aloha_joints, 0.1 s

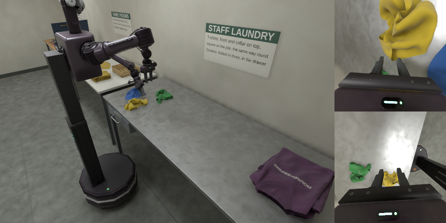R joints 111 40 -117 111 -72 10 58, 447 -168 1115, 0 0 -100, -98 -19 0, 37. L joints 65 30 -106 65 -35 21 127, 518 81 874, -1 -57 -82, 1 82 -57, 38. Torso joints 902. Base. Camera -256 -1347 1693, 50 68 -54, 79 -61 -4
[1.131, 0.526, -1.853, 1.126, -0.603, 0.367, 2.210, 0.34, 1.941, 0.693, -2.039, 1.937, -1.262, 0.183, 1.016, 0.34, 0.902, 0.000, 0.000, 0.000]

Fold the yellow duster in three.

[1.132, 0.521, -1.853, 1.118, -0.604, 0.370, 2.209, 0.34, 1.941, 0.693, -2.039, 1.936, -1.262, 0.183, 1.015, 0.34, 0.902, 0.000, 0.000, 0.000]
